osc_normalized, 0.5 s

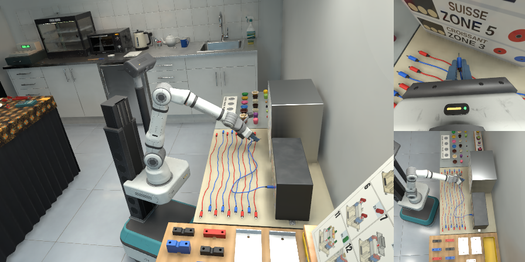R 578 277 48, 47 48 -74, 71 -70 0, 11. Base. Camera 998 -1059 909, -45 75 -49, 88 46 -11

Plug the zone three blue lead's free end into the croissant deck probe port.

[0.185, -0.518, 0.020, 0.005, -0.006, -0.540, 1.00, 0.000, 0.000, 0.000]
